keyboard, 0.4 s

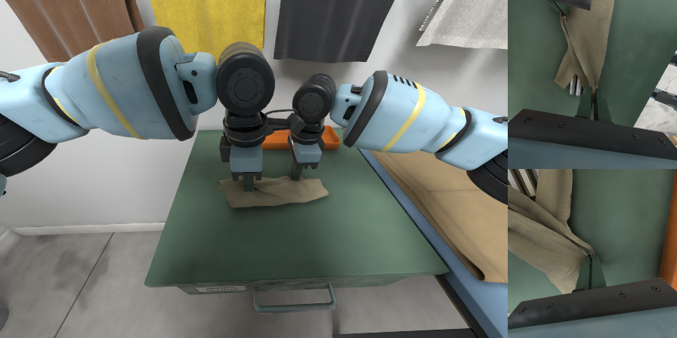R 114 338 319, 0 100 0, -3 0 100, 2. L -11 279 235, 1 100 1, 1 1 -100, 7. Base. Head 0 45. Camera 1152, 0 71 71, 100 0 0

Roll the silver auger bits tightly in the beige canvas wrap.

R> r3 s2 x2 L> d1 x1
